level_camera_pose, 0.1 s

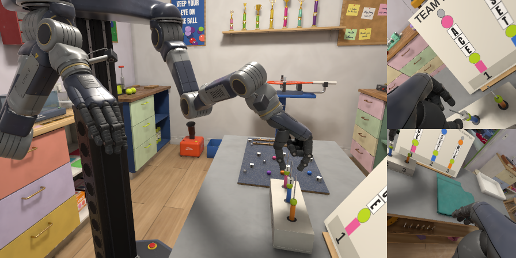R -189 163 500, 0 100 0, 75 0 -66, 96, tips 15 -12 123, 21 106 124, 4 106 125, -13 107 122, -28 104 102. L 238 259 566, 0 100 0, -98 0 21, 13, tips 15 -27 125, 15 -67 126, 7 -44 74, -10 -40 66, -22 -39 59. Base. Camera 412, 0 28 96, 100 2 0
R453541375500600500575500434096t500500500i500500500m500500500r500500500l500500500 L560565392500600500402500521013t500500500i500500500m500500500r500500500l500500500 B500500500

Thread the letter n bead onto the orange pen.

L562555394500600500403500524013i499500500l500500499
